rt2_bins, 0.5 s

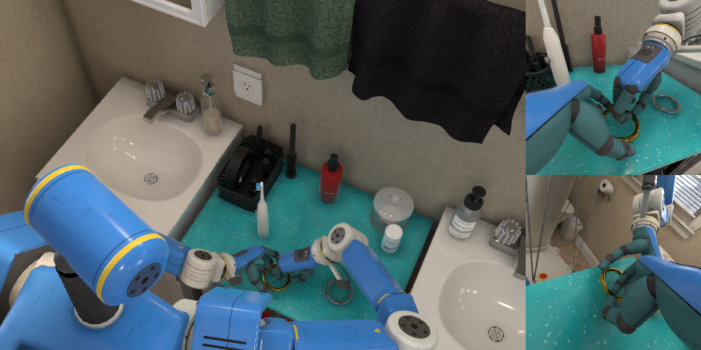R 398 -224 784, -8 13 -99, -26 96 15, 0, tips 18 35 106, 19 55 107, 6 45 62. L 389 -192 796, -6 -68 -73, -100 9 0, 45, tips 15 -5 125, 15 -88 125, 6 -44 67. Camera -207 -388 2207, 52 19 -83, 33 -95 -1

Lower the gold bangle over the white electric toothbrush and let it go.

0 128 128 128 128 128 128 242 127 119 131 126 138 132 128 128 128 128 128 128 128 128 128 173 128 128 128 128 128 128 128 128 127
